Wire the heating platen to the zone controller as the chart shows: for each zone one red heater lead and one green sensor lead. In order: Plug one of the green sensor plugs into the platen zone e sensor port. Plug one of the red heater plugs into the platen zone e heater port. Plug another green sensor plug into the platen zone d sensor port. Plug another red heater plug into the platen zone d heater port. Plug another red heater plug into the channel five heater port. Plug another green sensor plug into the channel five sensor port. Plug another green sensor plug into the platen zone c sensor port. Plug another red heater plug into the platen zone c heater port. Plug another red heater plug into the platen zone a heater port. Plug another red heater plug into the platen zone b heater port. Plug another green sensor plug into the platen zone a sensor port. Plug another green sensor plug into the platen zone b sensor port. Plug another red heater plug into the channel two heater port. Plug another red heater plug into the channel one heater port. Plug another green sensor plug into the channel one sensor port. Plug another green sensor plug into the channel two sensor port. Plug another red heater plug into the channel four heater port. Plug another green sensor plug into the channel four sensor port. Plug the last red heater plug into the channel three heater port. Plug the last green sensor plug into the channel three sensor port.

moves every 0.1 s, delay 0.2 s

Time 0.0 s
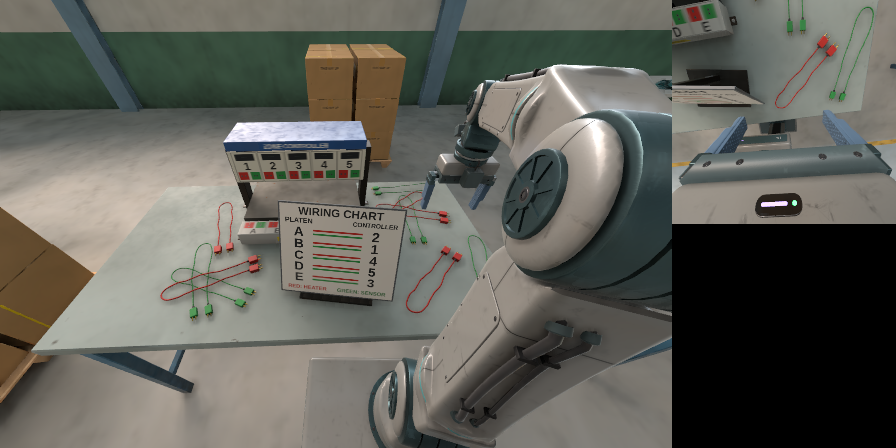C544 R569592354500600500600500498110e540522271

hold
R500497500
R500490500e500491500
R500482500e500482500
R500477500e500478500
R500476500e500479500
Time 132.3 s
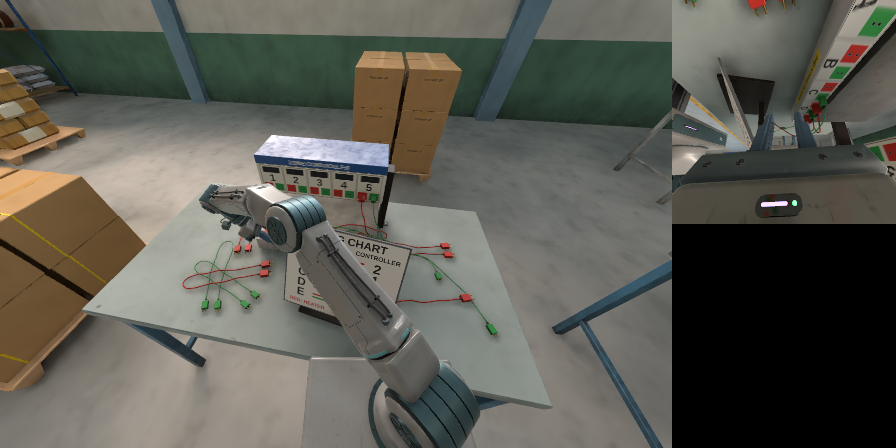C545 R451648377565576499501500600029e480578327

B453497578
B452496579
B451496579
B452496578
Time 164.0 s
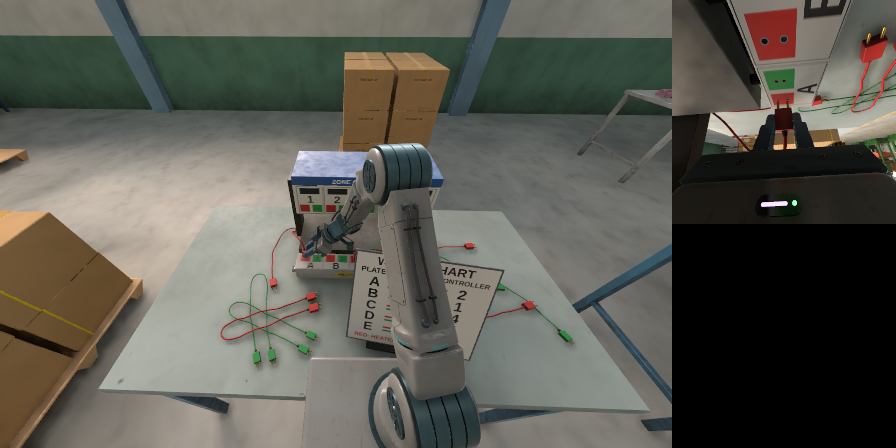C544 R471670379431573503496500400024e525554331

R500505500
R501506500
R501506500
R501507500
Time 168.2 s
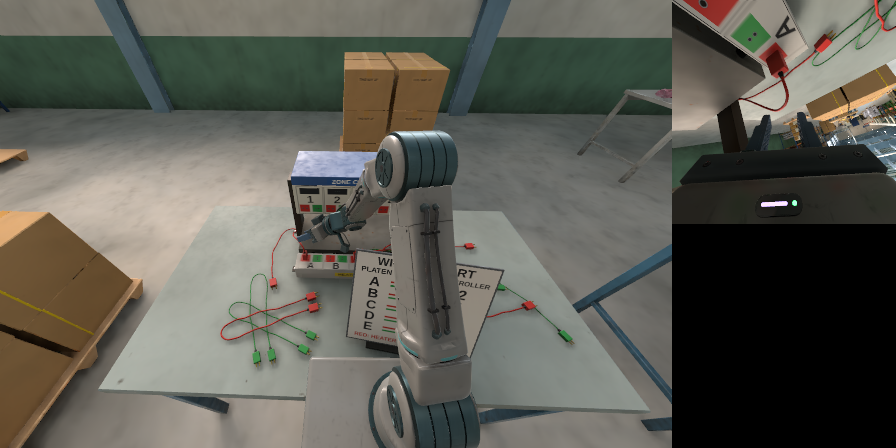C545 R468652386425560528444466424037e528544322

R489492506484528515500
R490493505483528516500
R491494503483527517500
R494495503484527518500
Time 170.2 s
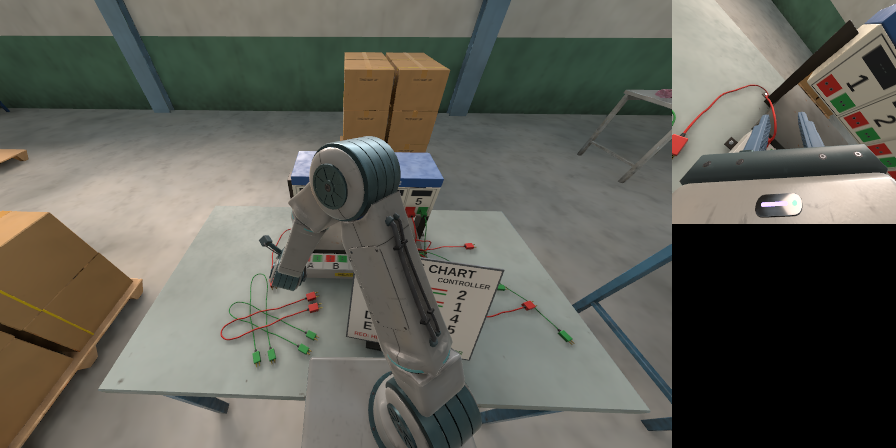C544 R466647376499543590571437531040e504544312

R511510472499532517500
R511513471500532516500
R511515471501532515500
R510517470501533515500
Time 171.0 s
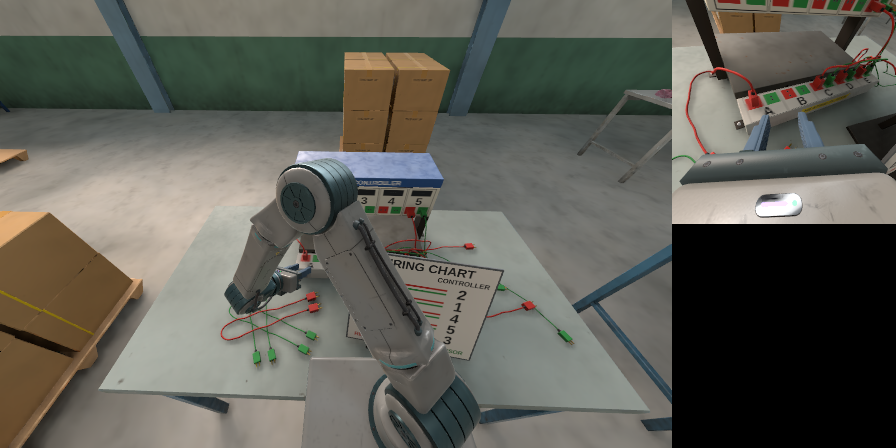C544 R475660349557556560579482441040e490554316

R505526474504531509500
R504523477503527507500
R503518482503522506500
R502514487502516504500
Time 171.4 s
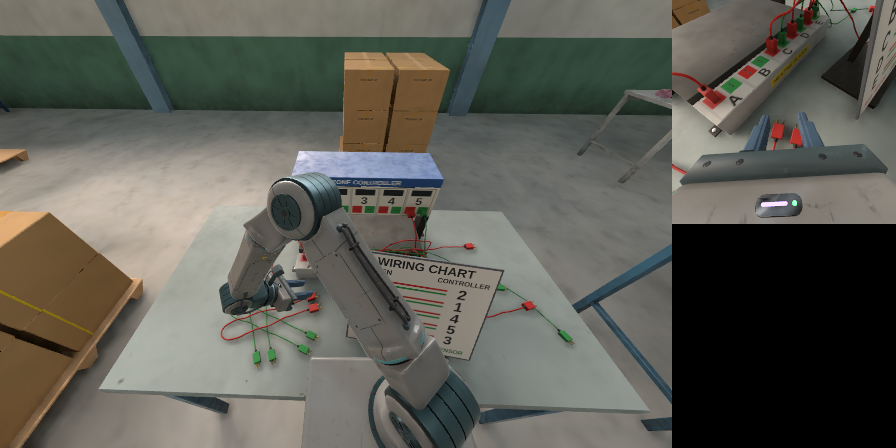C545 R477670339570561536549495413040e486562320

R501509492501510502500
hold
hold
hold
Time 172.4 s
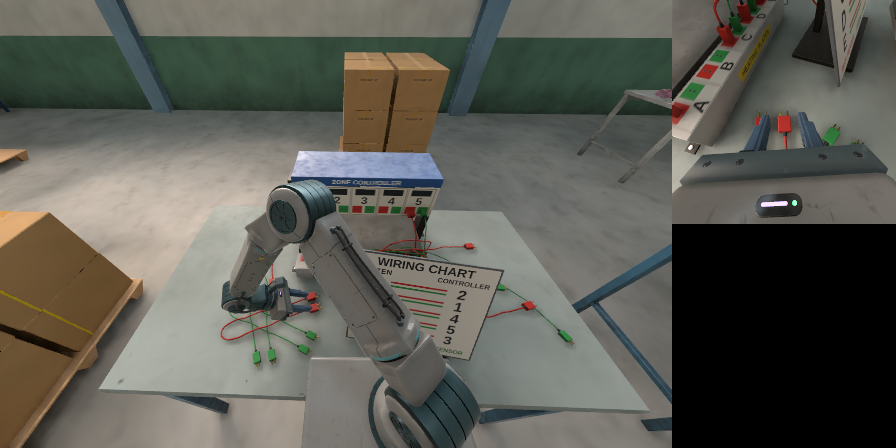C544 R478675334573564523530500405037e485566322

R506518502500501501500
R506516501
R505513501
R502511501
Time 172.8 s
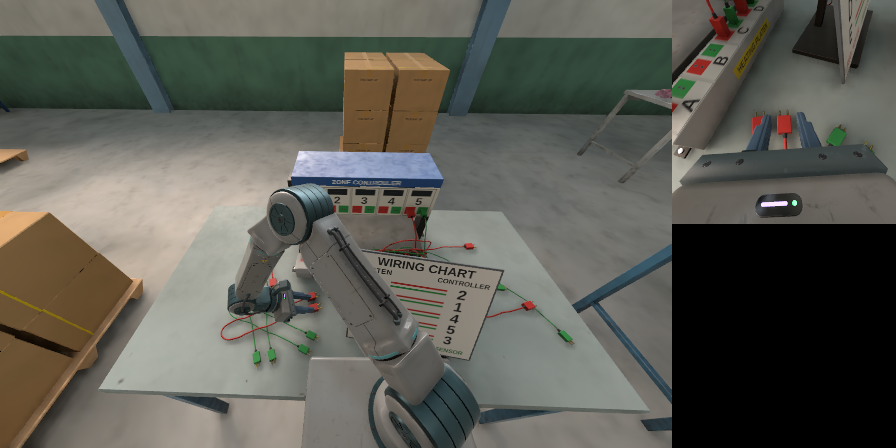C544 R480682335573564522529500404036e483570325

R501510500
R501510500
R500508500
R500506500500500500500
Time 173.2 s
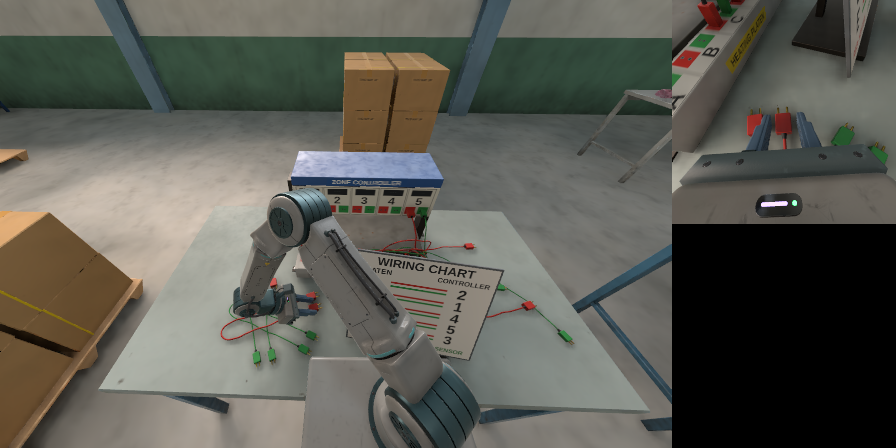C545 R481687335573564522529500404036e482574326

R500504500
R500502500
R500501500500500500464
R499500501
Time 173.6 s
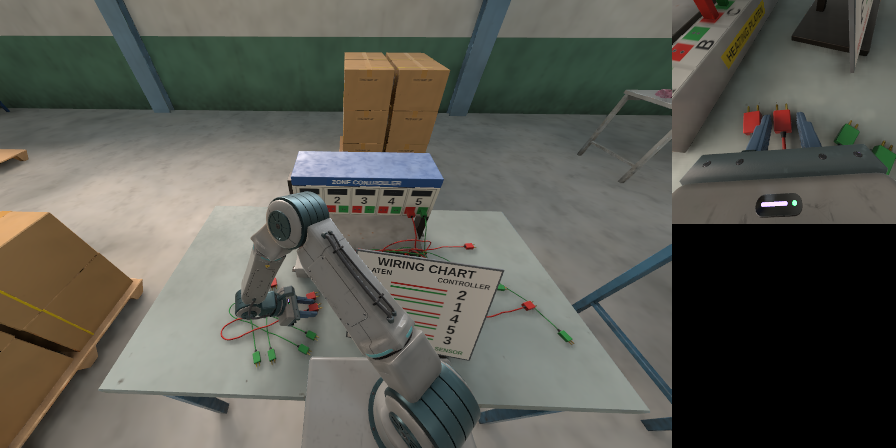C544 R481689335573564522529500404036e481575326

R499499502
R500496501
R500491500
R500485500
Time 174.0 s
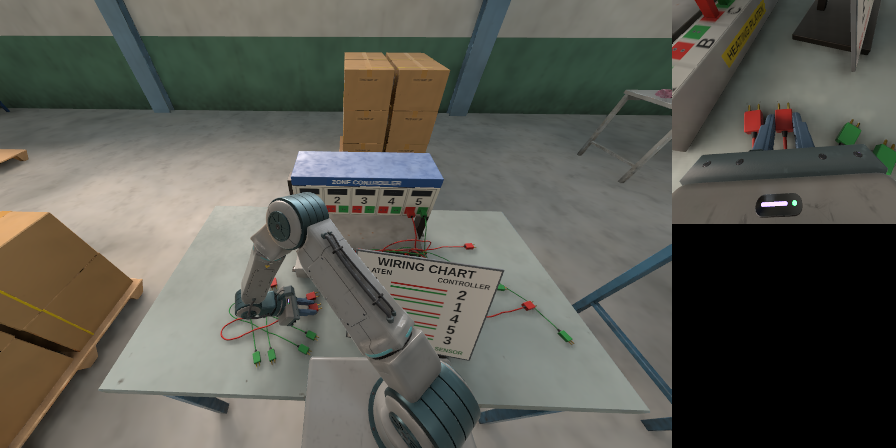C545 R481689335574564522529500404024e482575326

R500481500
R501479500
R501480500
R500488500
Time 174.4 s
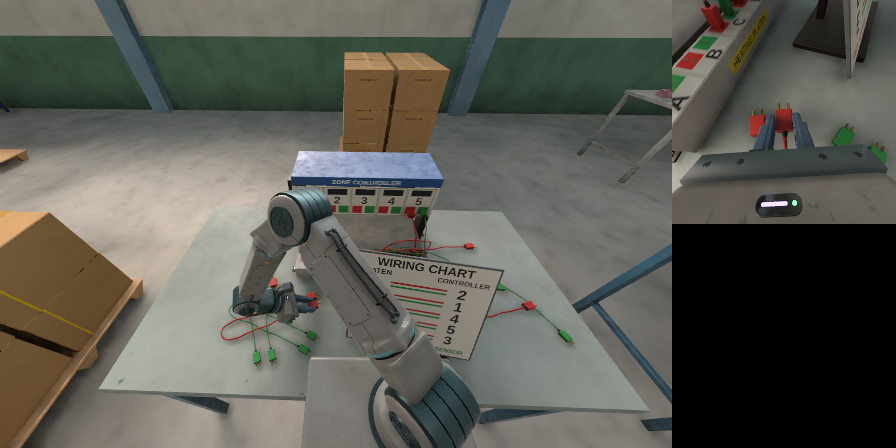C544 R481682335573564522529500404024e484569324

hold
R500500500
hold
R501498501501500501500
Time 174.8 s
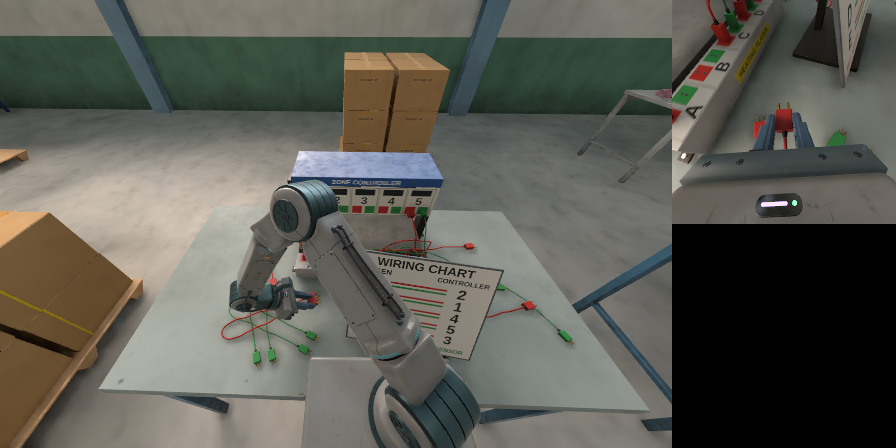C545 R481678335574564522529500404024e486567324

R502491505506499504500
R505482512512499508500
R508470521519498515500
R510462530525497521500e533451473
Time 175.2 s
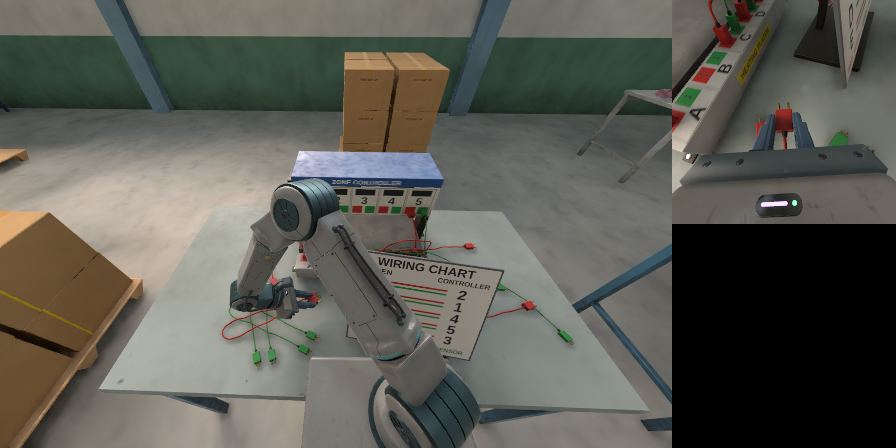C545 R482676337571566527530507405024e488561321

R511461538526496525500e539453471
R509466544524494527500
R505474547518493529500
R502480547511491530500
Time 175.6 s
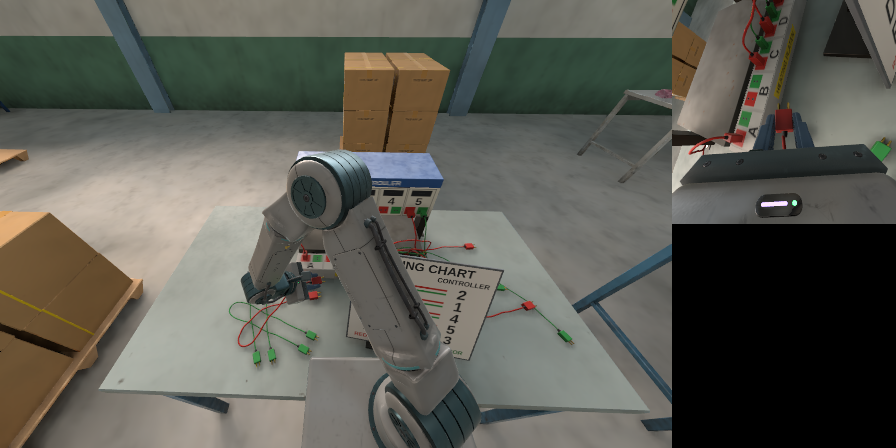C544 R486660352546570555525549416024e504541309

R501485545503489528500
R500490541496488526500
R502497532489489523500
R505502523483489520500
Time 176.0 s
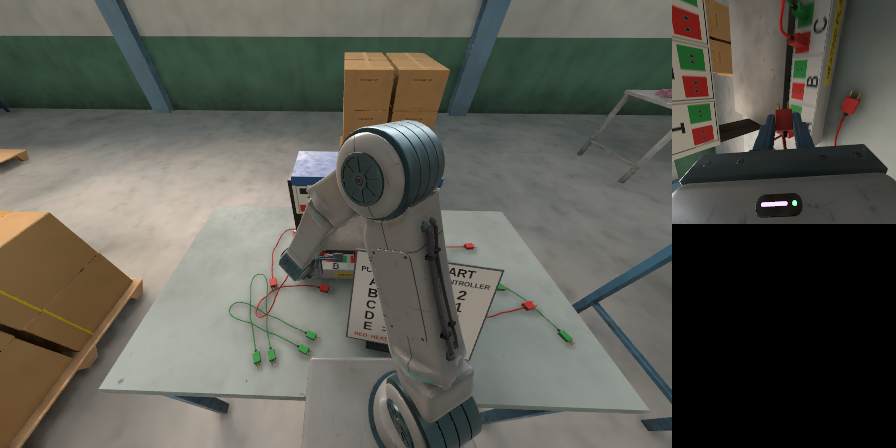C544 R487652371507574567510566426024e521533304

R507504515480490519500
R507504509479491520500
R508503504478494522500
R510503501476496523500
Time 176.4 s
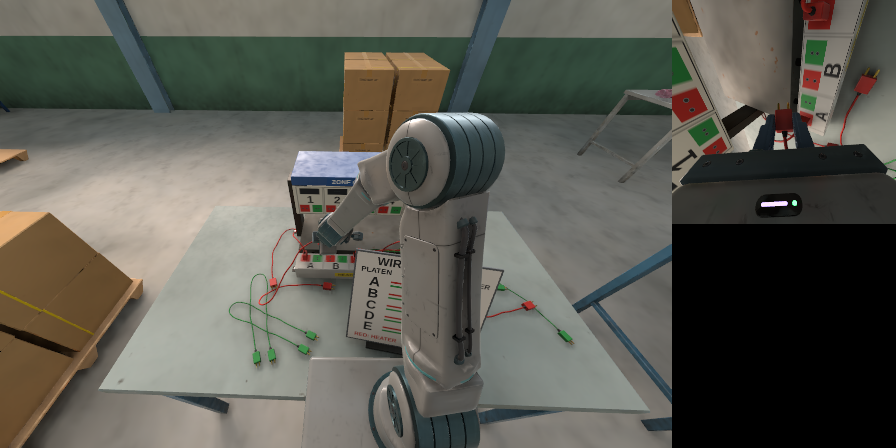C544 R489653379474585545503548412024e532534308

R512504498474499523500
R513507496474501521500
R510516497482500514500
R505524500491499507500
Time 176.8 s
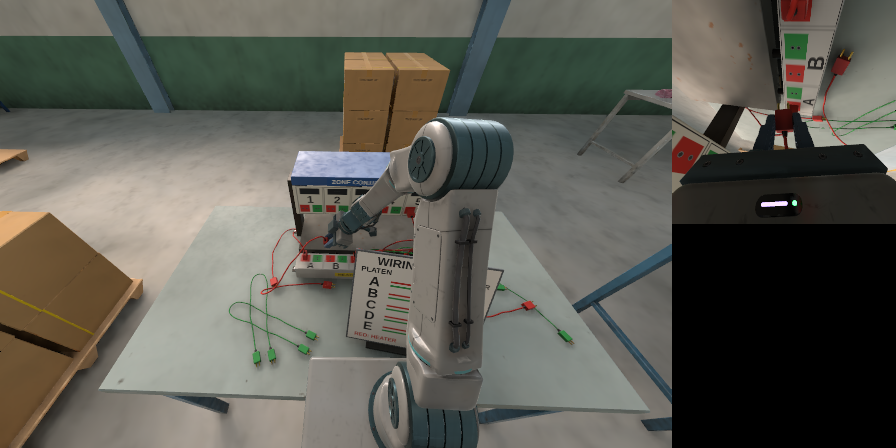C545 R494655379444582513496513401024e541541318

R501526501
R500523501
R500516500
R500509500
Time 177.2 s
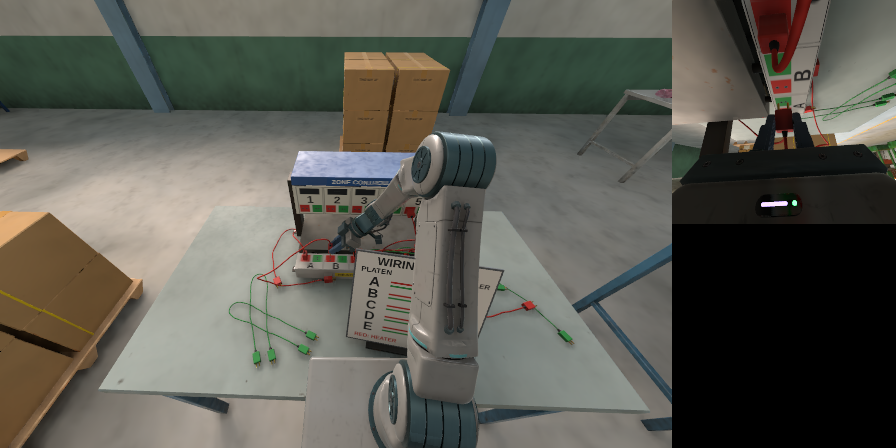C545 R496665378436577502496499400024e545549327

hold
R500501500
hold
hold
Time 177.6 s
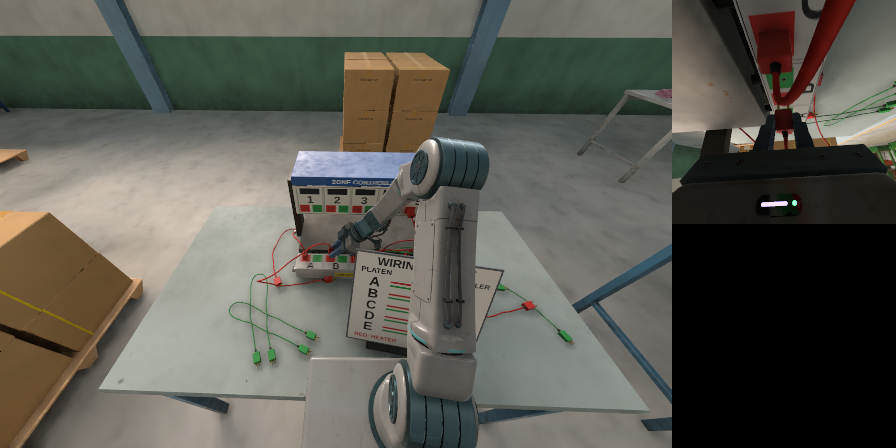C544 R496668378436577502496500400024e545550329

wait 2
R499500500
R498502500500500499500
R498503499
R499504500
R500505500
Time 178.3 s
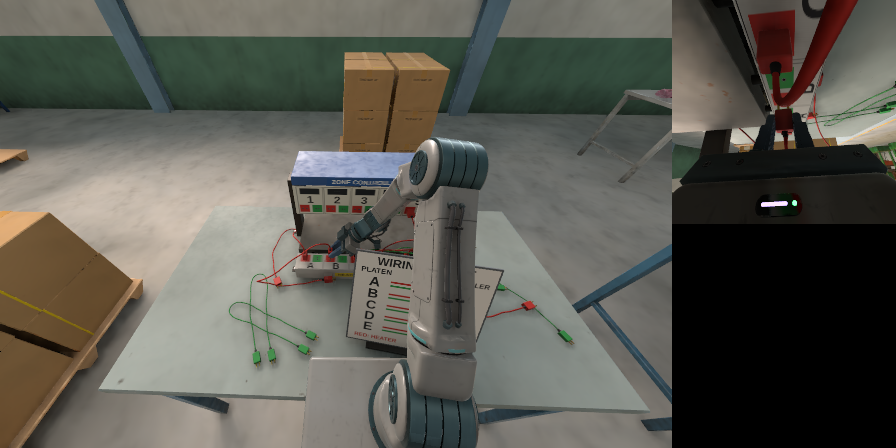C545 R495669378437578502496500400024e545551329

R501505500
R500505500
R500505500
R500507500
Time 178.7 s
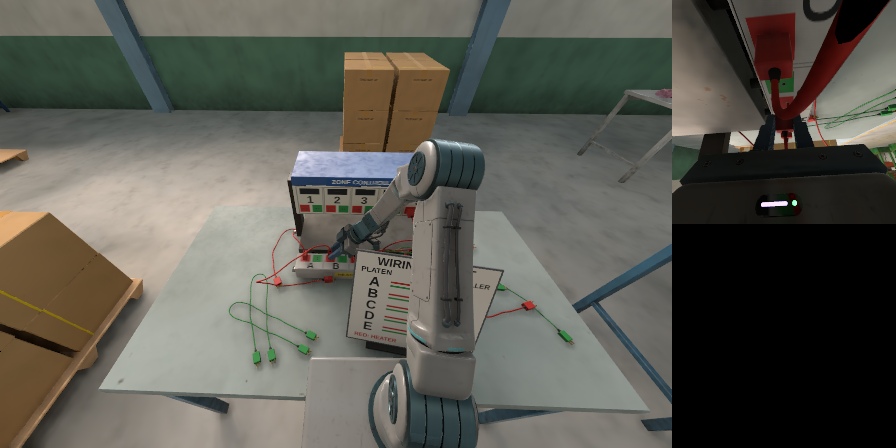C544 R495671378437577502496500400024e545552330

R500507500
R500507500
R500508499
R500509499
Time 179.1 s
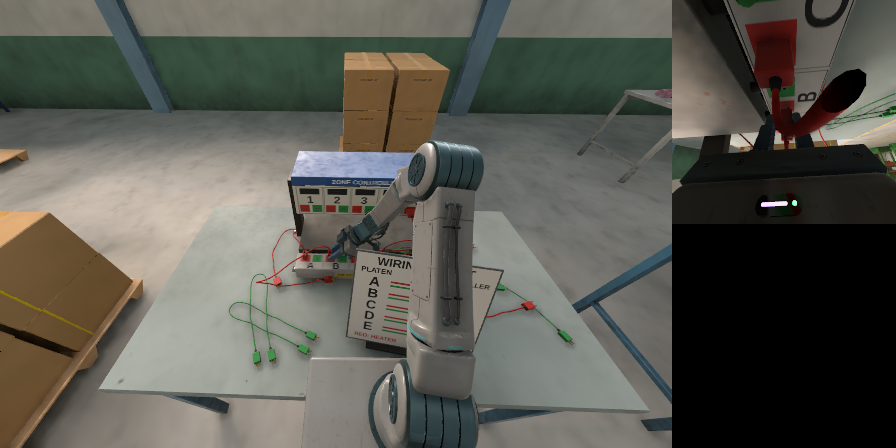C544 R495672378436577503496500400024e546553332

R500511500
R500510500
R500510500
R500512500
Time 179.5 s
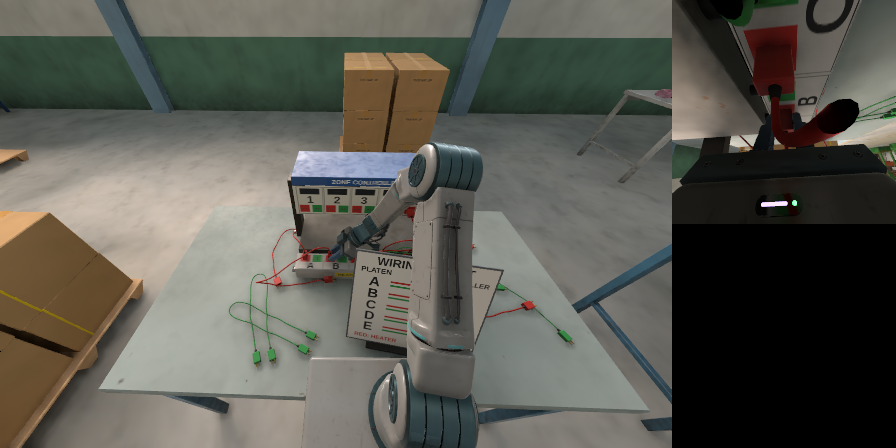C544 R495674379436577503496500400024e546554333

R500501501500500500500
R499501500500500499500
R499501500
hold
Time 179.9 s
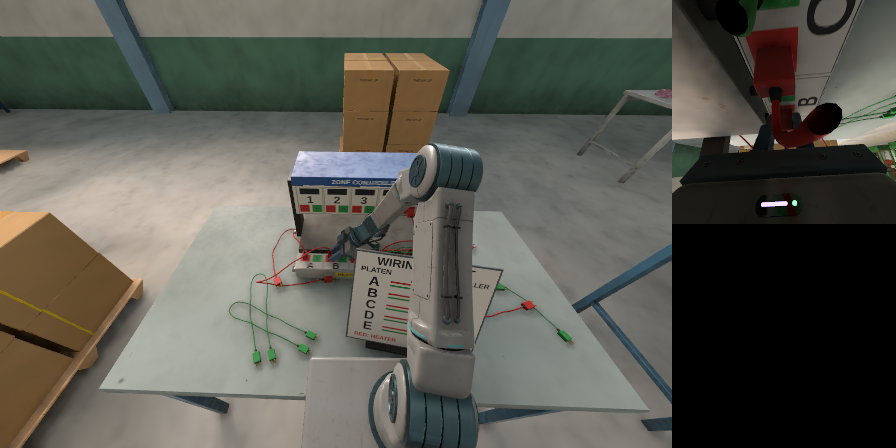C545 R495674378436577503496500400024e546554332

hold
hold
R499501500500500499500
R499504500
R499506500
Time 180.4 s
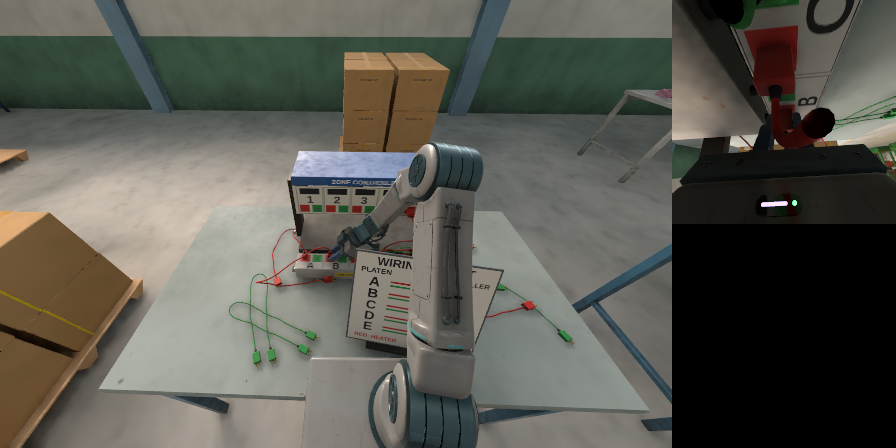C544 R495674378436577503496500400024e546554332

R499503500
R499499500
hold
R500498499
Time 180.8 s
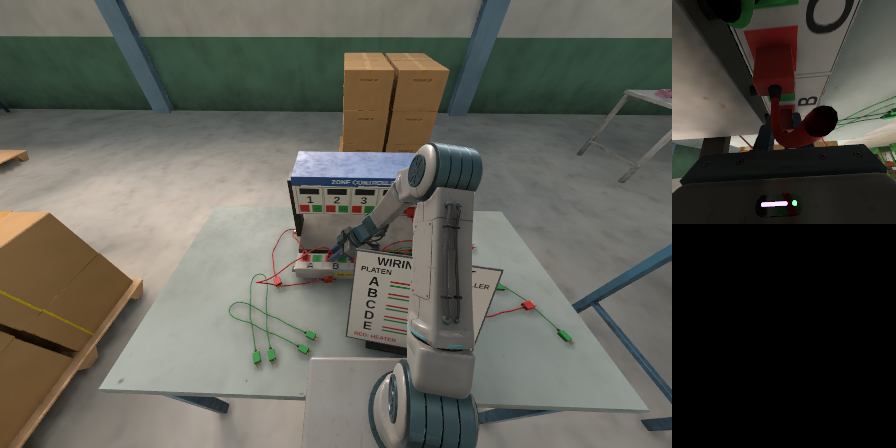C544 R495674378437577503496500400024e546554332

hold
hold
R500500500500500500500
hold
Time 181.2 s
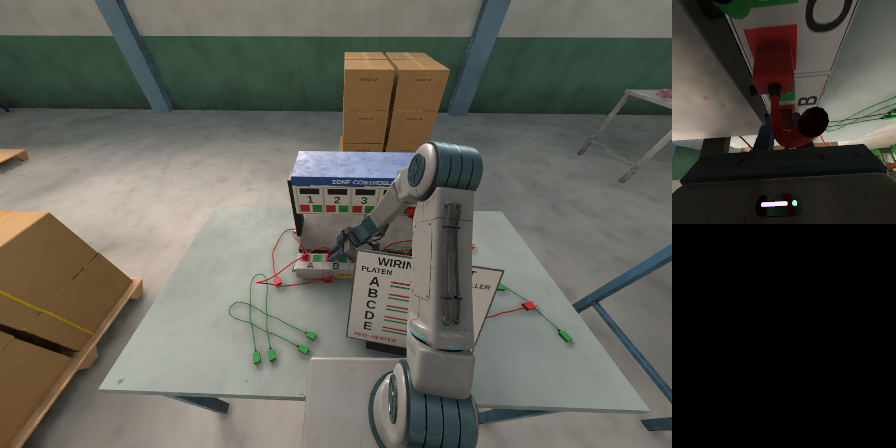C545 R495674378437578503496500400024e545553332

hold
hold
R500500500500500500510
hold
hold
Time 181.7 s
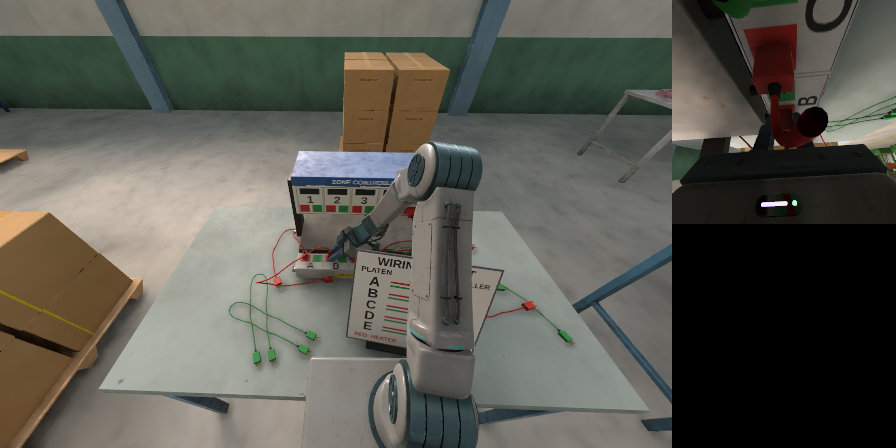C545 R495674378437578503496500400026e545554332

hold
R501498500
R503493499
R506486499
R511477499
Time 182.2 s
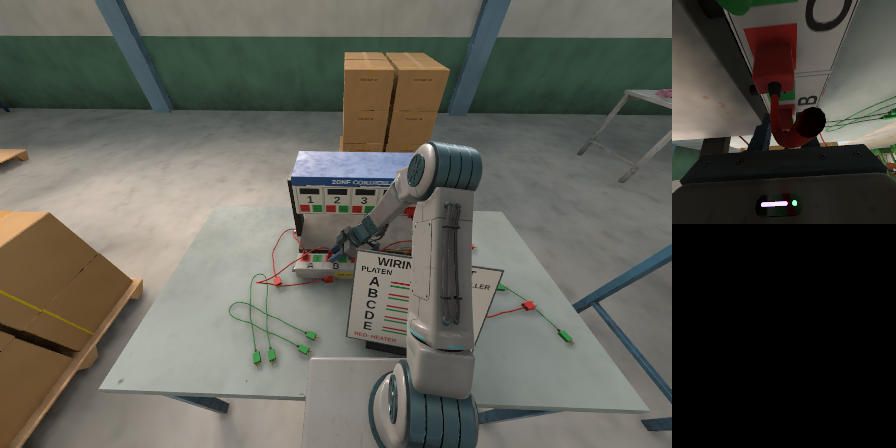C545 R495673378437578503496500400034e545553331

R512470498499498499500
R507467493498495497500
R497471483496491493500
R483479469491484486500
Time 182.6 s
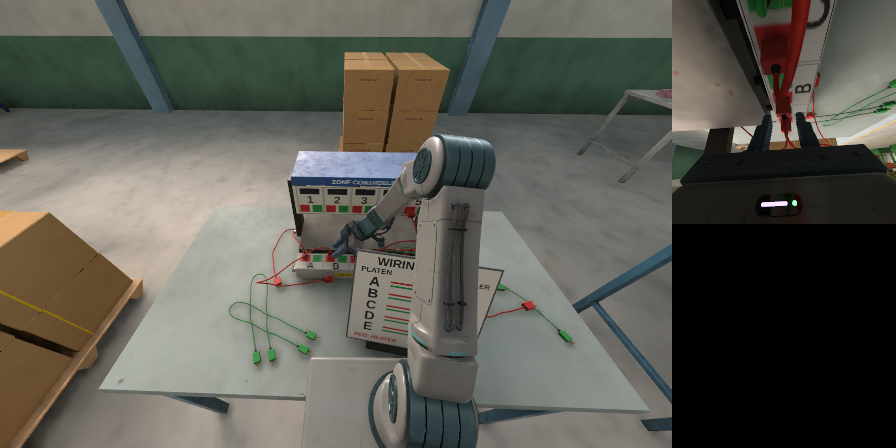C544 R500662377438578501498500400034e543545323

R474489456487480479500
R472499448484482474500
R474506443482487472500
R477513443482494469500
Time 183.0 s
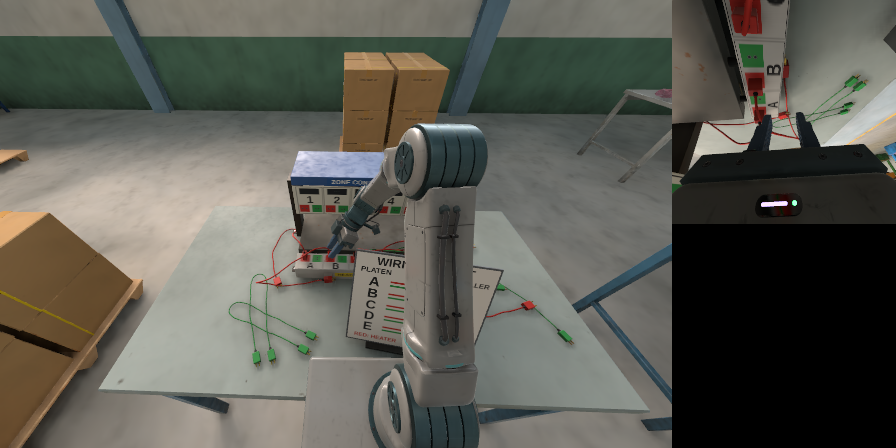C545 R492655362460589477519483403034e526539316

R479519446485500467500
R480524452491505466500
R484526458497509465500
R488528464503511466500
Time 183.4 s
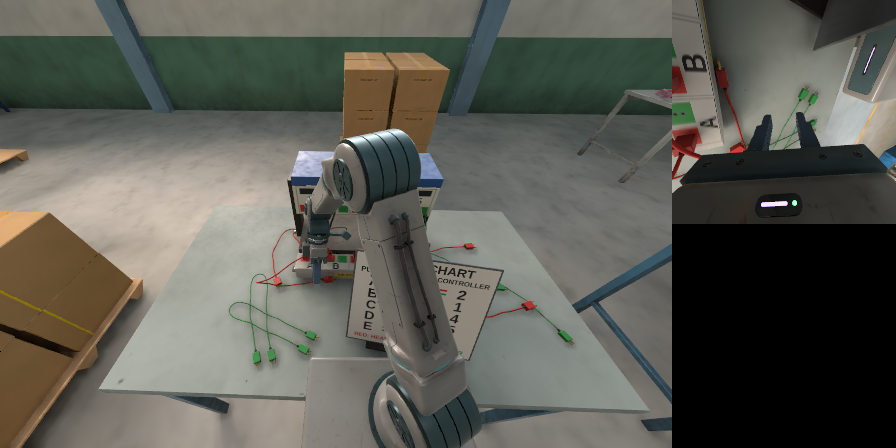C545 R482661339504588453508453412034e504545314

R492526469508511467500
R496522472512510468500
R498515474515508469500
R499508477515505472500
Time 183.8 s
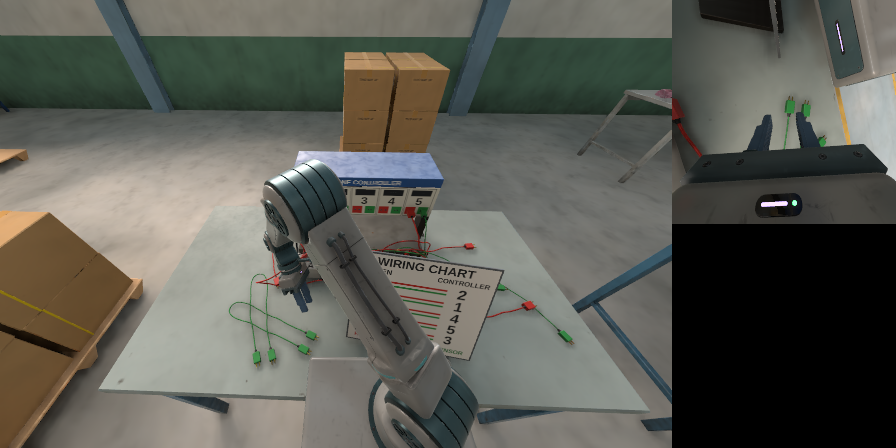C545 R477672324540579454471463411034e480555307

R501502480512503478500e467518468
R502499486508501485500e474514470
R501498492505499491500e482510477
R500499497502499496500e491505488
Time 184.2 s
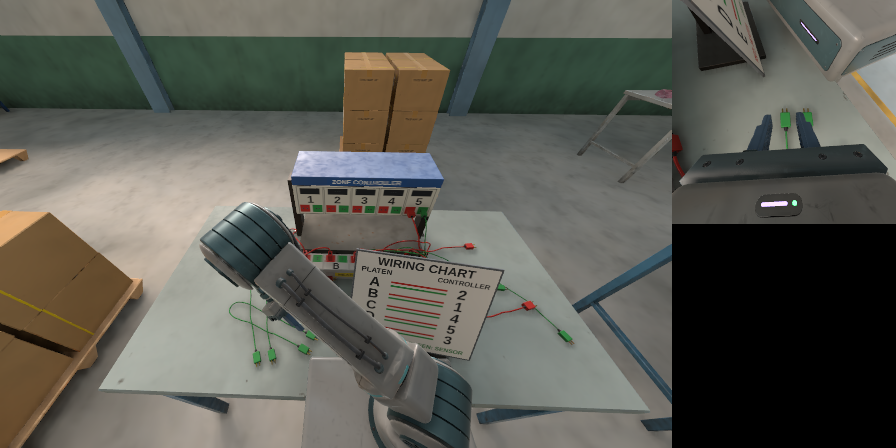C544 R477675315565567465457495410034e465563293

hold
hold
hold
hold
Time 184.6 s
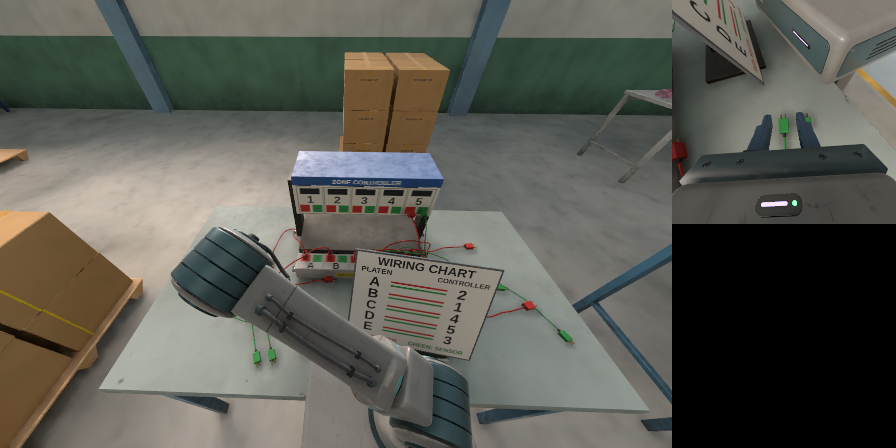C545 R477675313569564467457500410034e463564290

R502505499
R504511499e493509497
R506517499e488515494
R506520499
